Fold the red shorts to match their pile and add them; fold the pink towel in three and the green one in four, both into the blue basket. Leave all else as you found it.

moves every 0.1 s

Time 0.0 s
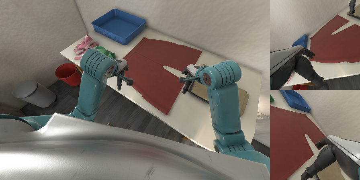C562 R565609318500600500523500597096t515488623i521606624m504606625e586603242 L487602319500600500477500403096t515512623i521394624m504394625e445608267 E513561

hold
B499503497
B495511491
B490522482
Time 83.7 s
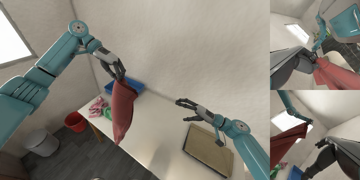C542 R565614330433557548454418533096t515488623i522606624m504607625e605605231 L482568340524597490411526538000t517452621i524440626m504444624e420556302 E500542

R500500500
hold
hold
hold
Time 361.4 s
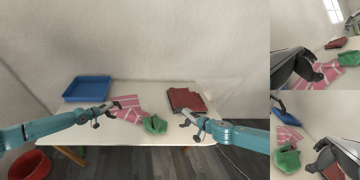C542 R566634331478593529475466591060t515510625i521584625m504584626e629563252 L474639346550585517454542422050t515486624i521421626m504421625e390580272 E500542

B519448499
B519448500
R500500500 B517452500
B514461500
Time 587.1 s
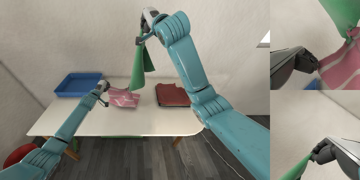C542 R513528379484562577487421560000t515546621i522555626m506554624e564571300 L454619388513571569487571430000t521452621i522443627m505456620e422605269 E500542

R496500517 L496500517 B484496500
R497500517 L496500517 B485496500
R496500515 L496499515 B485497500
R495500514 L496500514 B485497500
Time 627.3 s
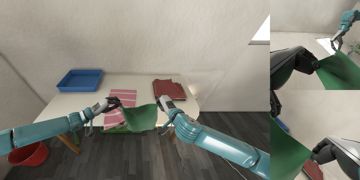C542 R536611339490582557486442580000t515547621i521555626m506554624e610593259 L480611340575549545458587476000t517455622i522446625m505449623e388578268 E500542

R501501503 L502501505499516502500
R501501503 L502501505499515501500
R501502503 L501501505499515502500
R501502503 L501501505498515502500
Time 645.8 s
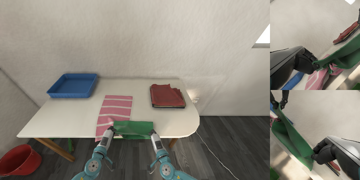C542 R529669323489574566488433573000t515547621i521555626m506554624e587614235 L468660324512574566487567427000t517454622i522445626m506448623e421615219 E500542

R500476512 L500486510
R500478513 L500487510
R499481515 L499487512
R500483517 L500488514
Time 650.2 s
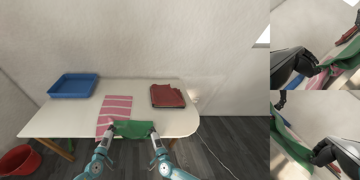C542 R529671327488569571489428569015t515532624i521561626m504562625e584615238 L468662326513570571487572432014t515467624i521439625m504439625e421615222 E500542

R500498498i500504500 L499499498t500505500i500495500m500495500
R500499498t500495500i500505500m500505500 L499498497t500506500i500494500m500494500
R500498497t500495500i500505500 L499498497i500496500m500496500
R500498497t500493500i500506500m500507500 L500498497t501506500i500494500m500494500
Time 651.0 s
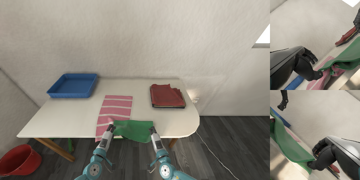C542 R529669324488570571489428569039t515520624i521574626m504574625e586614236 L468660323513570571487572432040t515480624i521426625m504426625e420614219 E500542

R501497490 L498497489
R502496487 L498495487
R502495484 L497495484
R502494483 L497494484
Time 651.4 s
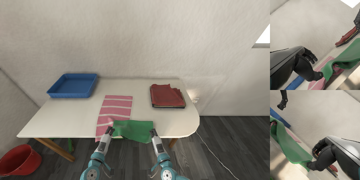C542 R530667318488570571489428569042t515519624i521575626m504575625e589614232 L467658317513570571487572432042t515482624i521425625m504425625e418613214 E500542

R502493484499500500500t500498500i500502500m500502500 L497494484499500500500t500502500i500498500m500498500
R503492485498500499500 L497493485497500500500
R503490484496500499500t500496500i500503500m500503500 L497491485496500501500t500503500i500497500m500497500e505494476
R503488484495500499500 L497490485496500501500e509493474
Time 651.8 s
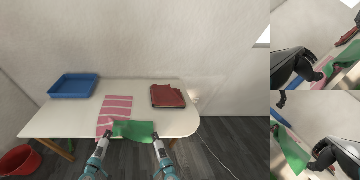C542 R531664312489572568488431571046t515517624i521577626m504578625e593612226 L465655311513572568487569429046t515484624i521423625m504423625e417611206 E500542

R503486483496500499500t501496500i500503500m500503500 L496489484496500501500t500503500i500497500m500497500e510493474
R504484483496500499500 L496488485495500501500e509492474
R503487487496500500500 L497489488e508493480
Le504496491
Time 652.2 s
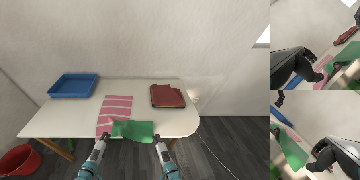C542 R532658305489576564488436575052t515513624i521580626m504580625e598609220 L464651305512576564486565425051t514486624i521420625m504420625e421607196 E500542

R500499499500500500500 L499499499499500500500
hold
hold
hold
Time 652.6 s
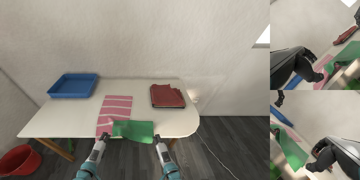C542 R532658304489576564487436575052t515513624i521580626m504580625e598609220 L463651304512577563486564424052t514486624i521420625m504420625e421607195 E500542

hold
R500513502502496500500t500498500i500502500m500502500
R500526503503492501500i500503500
R501531504504490502500t500497500i500504500m500503500
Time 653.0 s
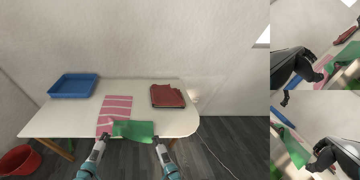C542 R532665305484574565483433572056t515512624i521582626m504582625e598609222 L463651304512577563486564424052t514486624i521420625m504420625e421607195 E500542

R500530505504490502500i500502500
R499527506504490501500t500497500i500503500m500503500
R498524507503491501500
R499521507503491502500t500496500i500504500m500504500
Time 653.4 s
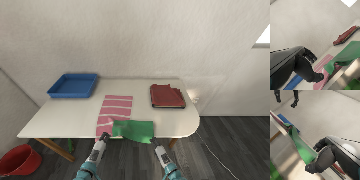C542 R531676308473570566474429565062t515509624i521585626m504585625e596611232 L463651304512577563486564424052t514486624i521420625m504420625e421607195 E500542

R498518508504491502500t500498500i500502500m500502500
R498513509504490501500t500496500i500503500m500504500
R497510509503491501500
R496507511502493501500t500497500i500503500m500503500
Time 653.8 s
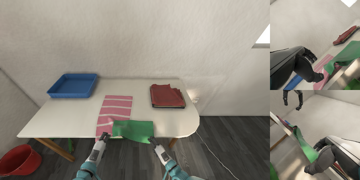C542 R530681312463565566468424557069t515505624i521588626m504589625e591611241 L463651304512577563486564424052t514486624i521420625m504420625e421607195 E500542

R493504513501496501500t500497500i500503500m500502500
R491502516500497500500m500502500
R490502517500497500500t500497500i500502500m500502500
R490502517500497500500t500498500
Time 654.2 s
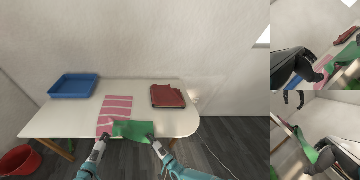C542 R526682318459565564466424555075t515502625i521591626m504592625e586612248 L463651304512577563486564424052t514486624i521420625m504420625e421607195 E500542

R490502516500497500500t500498500i500502500m500502500
R492501513500497500500
R495500508m501500500
R498498503500499500500t500505500i499497500m500498500
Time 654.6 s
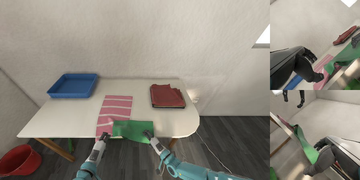C542 R523682323457565563464424553078t515501624i521593626m504593625e582612253 L463651304512577563486564424052t514486624i521420625m504420625e421607195 E500542

R500496500t500502500i500499500m500498500
R501493498t500505500i500498500m500498500
R501491496t500514500i500491500m500494499
R501490495t500503500i500496500m500496500
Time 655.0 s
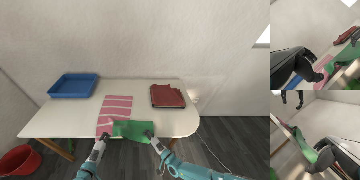C542 R523679322457565563464424553062t515511625i521586626m504588625e585611252 L463651304512577563486564424052t514486624i521420625m504420625e421607195 E500542

R502491496t500508500i500495500m500496500
R501492497t500497500i500500499
R501492497t500499500i500499500m500498500
R501494497t500501500i500499500
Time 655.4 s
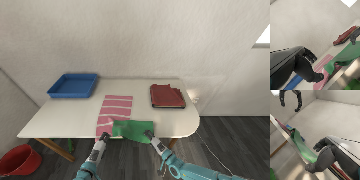C542 R524676320457565563463424553060t515510625i521585625m504585625e590610250 L463651304512577563486564424052t514486624i521420625m504420625e421607195 E500542

R501495497t500508499i500495500m500497500
R501495497t500499500i500499500m500499500
R501495497t500509499i500493500m500495500
R500496497t500499500i500498500m500498500
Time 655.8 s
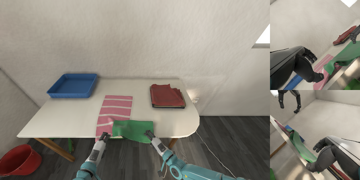C542 R524674319457565563464424553050t515516624i521579625m504582625e593609248 L463651304512577563486564424052t514486624i521420625m504420625e421607195 E500542

R500496498t500504500i500497500
Rt500497500i500501500m500498500
R501499500
hold
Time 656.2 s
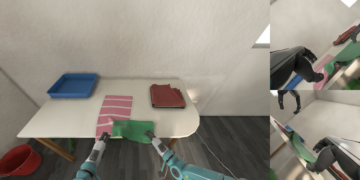C542 R524673319457565563463424553050t515515624i521579625m504580625e594609248 L463651304512577563486564424052t514486624i521420625m504420625e421607195 E500542

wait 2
R500499499t500502500i500499500
R501498499t501510499i500494499m500497499
R501497498t500505500i500495500m500495500
R501497498t500509499i500494499
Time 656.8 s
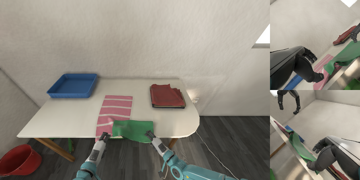C542 R524672318457565563464424553041t516520624i521575625m504577625e595609247 L463651304512577563486564424052t514486624i521420625m504420625e421607195 E500542

R501498499t499499501i500499501m500499501
R501498499t500502500i500496500m500495500
R501498499t500502501m500495500
R502499499t500504500i500495500m500495500
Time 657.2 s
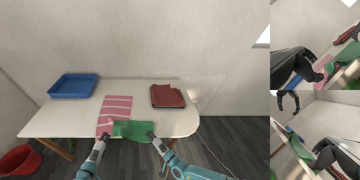C542 R525671318457565563464424553034t515523624i521571625m504572625e596608247 L463651304512577563486564424052t514486624i521420625m504420625e421607195 E500542

Rt500504500i500496500m500495500
R501501499t500507498i500496499m500497499
R501501499t501519495i500489497m500493498
R501502499t500502500i500496500m500496500
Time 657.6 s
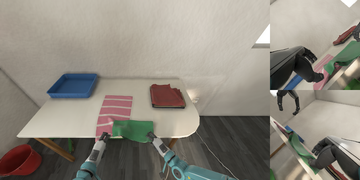C542 R525671317457564563464424553018t516532623i521564624m504566624e596608246 L463651304512577563486564424052t514486624i521420625m504420625e421607195 E500542

R502502499t499498502m500497501
Rt499496503i500500502m500497501
R501501500t500501501i500498501m500496500
R501502500t500505500i500496500m500495500
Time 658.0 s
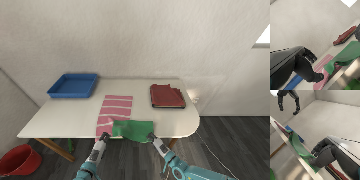C542 R526672317457565563464424553015t515532625i521562626m504561625e596608246 L463651304512577563486564424052t514486624i521420625m504420625e421607195 E500542

Rt500505500i500494500m500495500
Rt501510497i500493498m500497499
Rt500501500i500498500m500498500
Rt500504499i500497499m500498500
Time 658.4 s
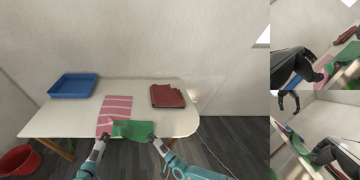C542 R526672317457564563464424553004t515538624i521556625m504556625e596608247 L463651304512577563486564424052t514486624i521420625m504420625e421607195 E500542

Rt501510497i499493498m500496499
Rt502518493i499488495m500494497
Rt504529486i499481491m500490495
Rt505535481i499477488m501488494
Ri500476488
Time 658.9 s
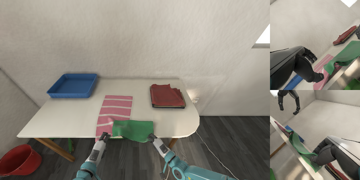C542 R526672317457565563464424553000t514540623i518555625m505554624e596608247 L463651304512577563486564424052t514486624i521420625m504420625e421607195 E500542

Rt506535481
hold
Rt505535480i499475487m499488494
hold
hold
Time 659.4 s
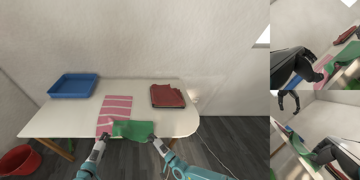C542 R526672317457565563464424553000t515540623i520555625m502554624e596608247 L463651304512577563486564424052t514486624i521420625m504420625e421607195 E500542

Rt505536480
R500496501i499474487
R499488504498502499500
R499482507496504498500
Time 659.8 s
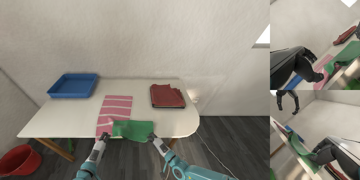C542 R526670318458565563464424554000t515540624i520554625m502553624e597608246 L463651304512577563486564424052t514486624i521420625m504420625e421607195 E500542

R498481508496504497500m503488494
R498482509496504497500
R498484510496504498500e501503488
R498485512496503498500e498504490
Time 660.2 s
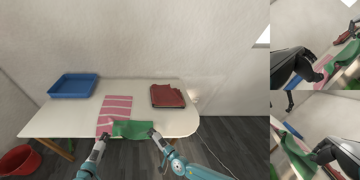C542 R525663322464571561464430561000t515540624i521554625m502553624e600607241 L463651304512577563486564424052t514486624i521420625m504420625e421607195 E500542

R497486514497502498500t506537479e496503494
R497486517497502497500e495503499
R497488519496502497500
R497488520496501498500
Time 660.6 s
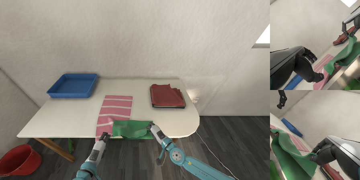C542 R524657328469576558464434566000t515540624i521554625m502553624e598608241 L463651304512577563486564424052t514486624i521420625m504420625e421607195 E500542

R497489519496501498500
R497491516496501498500
R498494512496501498500
R500498507
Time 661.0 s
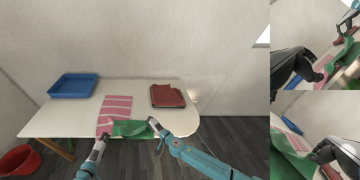C542 R523654335471579554463439570000t515540624i521554625m502553624e598606248 L463651304512577563486564424052t514486624i521420625m504420625e421607195 E500542

R502504500502500501500
R504511494505499502500
R507518490505499502500e489511478
R507521489504499502500e498503493
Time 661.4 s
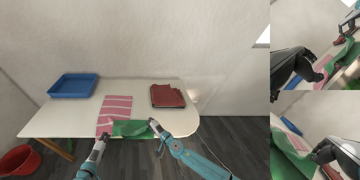C542 R525658334469576557464435567000t515540624i521554625m502553624e595610242 L463651304512577563486564424052t514486624i521420625m504420625e421607195 E500542

R506521489505498503500e504497505
R505518490505498503500e504495510
R503514491504497503500e502496511
R503512493503497502500
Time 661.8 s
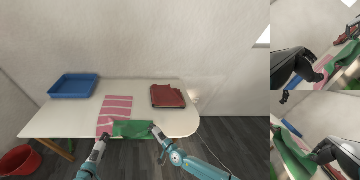C542 R527665330465571561464430561000t515540624i521554625m502553624e596608245 L463651304512577563486564424052t514486624i521420625m504420625e421607195 E500542

R503512493503497502500
R503511493503497502500
R502510494503497502500
R502510494503497502500
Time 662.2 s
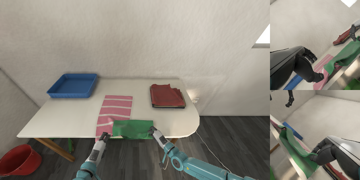C542 R528670327460567562464426556000t515540624i521554625m502553624e596608248 L463651304512577563486564424052t514486624i521420625m504420625e421607195 E500542

R501509495503497502500
R501506496502498502500
R500503497501499501500
hold
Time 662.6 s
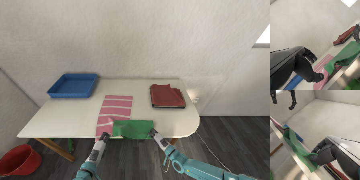C542 R528672325456564563464423553000t515540624i521554625m502553624e594608250 L463651304512577563486564424052t514486624i521420625m504420625e421607195 E500542

R500500500
hold
Rt506537480
R499499501t504530485i499480490m503491495
R498498501t502513495i500491496m503497498
R498497502t500496500i501505500m502506501
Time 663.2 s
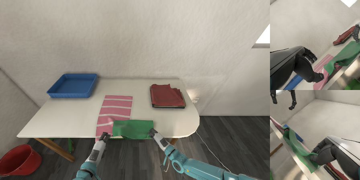C542 R528672325456564563464423553000t515540624i521555625m503554624e594608250 L463651304512577563486564424052t514486624i521420625m504420625e421607195 E500542

R499497501t500497501i501502500m501503501
R499497501t500491501i500507500m500508501
R499498500t500495501i500503500m500503500
R499498501t500493500i500507500m500507500
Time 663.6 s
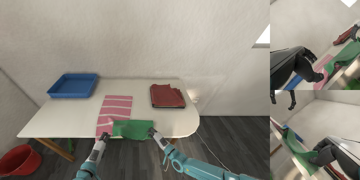C542 R527671326456564563464423553013t515533625i521560625m504561625e594608250 L463651304512577563486564424052t514486624i521420625m504420625e421607195 E500542

R499498500t500499500i500501500m500501500
Rt500494500i500506500m500506500
R500499500t500493500i500507500m500507500
hold
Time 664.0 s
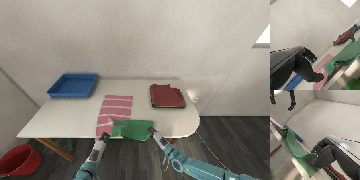C542 R527670326456564563464423553025t515527625i521566625m504567625e595608250 L463651304512577563486564424052t514486624i521420625m504420625e421607195 E500542

hold
hold
Rt500499500i500501500m500501500
R500500499t500497500i500503500m500503500
R500500497t500498500i500501500m500501500
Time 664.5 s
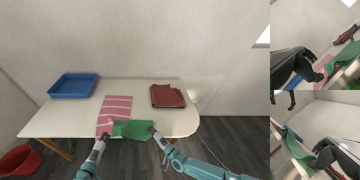C542 R527670325456564563464423553035t515523625i521571625m504572625e595608250 L463651304512577563486564424052t514486624i521420625m504420625e421607195 E500542

R500500494t500495500i500504500m500504500
R501500491t500498500i500501500m500501500
R501500488t500494500i500506500m500505500
R502500487t500499500i500501500m500501500
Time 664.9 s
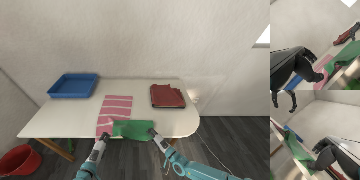C542 R527670321456564563464423553043t515518625i522576625m504575625e596608247 L463651304512577563486564424052t514486624i521420625m504420625e421607195 E500542

R501500486t500494500i500506500m500506500
R501500485
R501499490
R501500496
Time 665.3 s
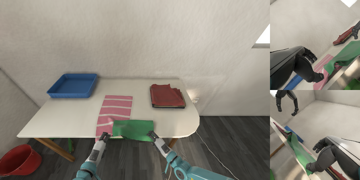C542 R528670317457564563464423553052t515514625i522580625m504580626e598608244 L463651304512577563486564424052t514486624i521420625m504420625e421607195 E500542

hold
hold
hold
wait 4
R500507500t501497500i500503500m500503500
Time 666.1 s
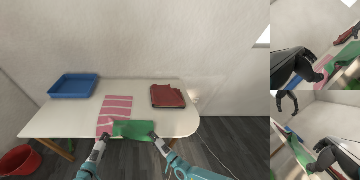C542 R528670317456564563464423553052t515513625i522580625m504580626e598608244 L463651304512577563486564424052t514486624i521420625m504420625e421607195 E500542

R499514500t501498500i500502500m500502500
R499517501t500496500i500504500m500504500
R499515501t500498500i500502500m500502500
R499511501t500495500i499505500m500505500
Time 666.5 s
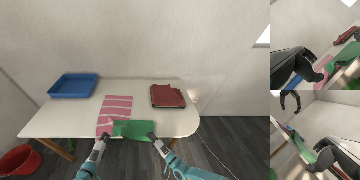C542 R527676317456564563464423553059t515510625i522584625m504584625e593610246 L463651304512577563486564424052t514486624i521420625m504420625e421607195 E500542

R499508502
R498505506i500503500
R497503510
R497502514
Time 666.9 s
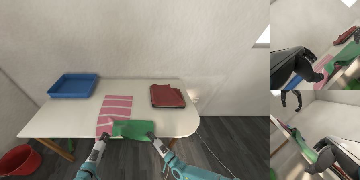C542 R527678319456564563464423553066t515507625i521587625m504587625e590611248 L463651304512577563486564424052t514486624i521420625m504420625e421607195 E500542

R497501517
R497501515
R497500511
R499499506t500505500i500497500m500498500
